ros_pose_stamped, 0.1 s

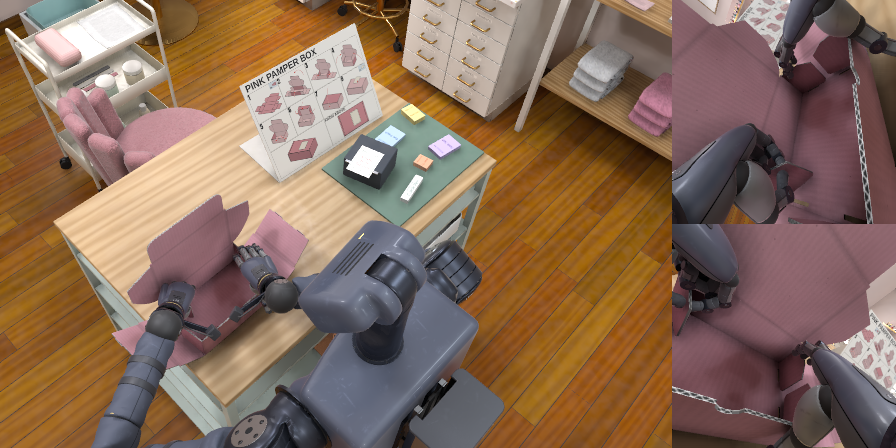R 483 -87 887, 23 -13 -96, 94 -22 25, 96, tips 16 -33 110, 21 126 110, 3 131 108, -13 127 108, -30 122 87. L 553 75 883, 28 -1 -96, -56 81 -17, 0, tips 17 -38 104, 19 -52 108, 7 -46 62, -10 -43 56, -22 -42 51. Base. Camera -181 371 2233, 39 -44 -81, -72 -69 3
right_pose: {position: {x: 0.4833, y: -0.0871, z: 0.8873}, orientation: {x: 0.780, y: 0.611, z: 0.052, w: 0.122}}
right_gripper: {position: 0.0960}
right_thumb: {thumb_x: 0.0163, thumb_y: -0.0326, thumb_z: 0.1098}
right_index: {index_x: 0.0211, index_y: 0.1257, index_z: 0.1104}
right_middle: {middle_x: 0.0034, middle_y: 0.1307, middle_z: 0.1085}
right_ring: {ring_x: -0.0126, ring_y: 0.1270, ring_z: 0.1076}
right_little: {little_x: -0.0301, little_y: 0.1222, little_z: 0.0869}
left_pose: {position: {x: 0.5527, y: 0.0746, z: 0.8827}, orientation: {x: -0.303, y: 0.943, z: -0.046, w: 0.132}}
left_gripper: {position: 0.0000}
left_thumb: {thumb_x: 0.0166, thumb_y: -0.0382, thumb_z: 0.1040}
left_index: {index_x: 0.0193, index_y: -0.0521, index_z: 0.1081}
left_middle: {middle_x: 0.0066, middle_y: -0.0456, middle_z: 0.0620}
left_ring: {ring_x: -0.0100, ring_y: -0.0433, ring_z: 0.0556}
left_little: {little_x: -0.0218, little_y: -0.0417, little_z: 0.0509}
base: {forward: 0.0000, left: 0.0000, turn_left: 0.000}

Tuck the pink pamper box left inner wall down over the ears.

right_pose: {position: {x: 0.4809, y: -0.0867, z: 0.8734}, orientation: {x: 0.785, y: 0.616, z: -0.002, w: 0.068}}
right_thumb: {thumb_x: 0.0162, thumb_y: -0.0315, thumb_z: 0.1103}
right_index: {index_x: 0.0210, index_y: 0.1256, index_z: 0.1106}
right_middle: {middle_x: 0.0040, middle_y: 0.1281, middle_z: 0.1103}
right_ring: {ring_x: -0.0127, ring_y: 0.1260, ring_z: 0.1086}
right_little: {little_x: -0.0296, little_y: 0.1214, little_z: 0.0880}
left_pose: {position: {x: 0.5544, y: 0.0755, z: 0.8680}, orientation: {x: -0.301, y: 0.944, z: -0.040, w: 0.125}}
left_thumb: {thumb_x: 0.0207, thumb_y: -0.0599, thumb_z: 0.0904}
left_index: {index_x: 0.0241, index_y: -0.0300, index_z: 0.0899}
left_middle: {middle_x: 0.0066, middle_y: -0.0454, middle_z: 0.0625}
left_ring: {ring_x: -0.0102, ring_y: -0.0436, ring_z: 0.0554}
left_little: {little_x: -0.0215, little_y: -0.0417, little_z: 0.0510}
